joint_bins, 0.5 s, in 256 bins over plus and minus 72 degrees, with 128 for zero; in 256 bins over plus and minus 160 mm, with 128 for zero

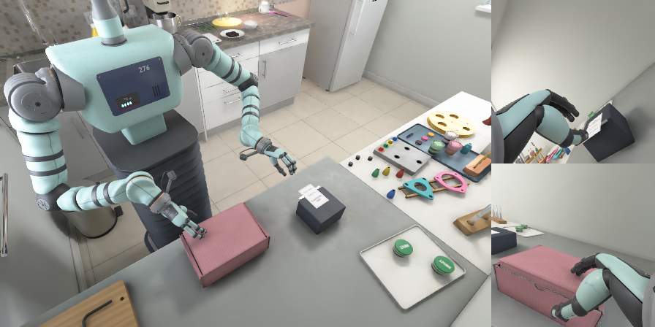R joints 6 23 -40 120 13 -67 93, 392 -46 102, 22 54 -81, 97 -19 14, 65, tips 13 3 105, 18 77 105, 4 83 105. L joints -1 53 -37 117 -34 -58 115, 442 302 127, 71 6 -70, -69 -12 -72, 26, tips 13 -20 105, 17 -58 105, 4 -58 105. Torso joints 379. Base. Camera 797 -199 775, -53 46 -71, 65 76 0

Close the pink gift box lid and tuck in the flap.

128 128 128 128 128 128 128 193 128 128 128 128 128 128 128 127 128 131 138 125 121 119 132 124 81 128 128 128 128 128 128 128 128 128 128 128 128 128
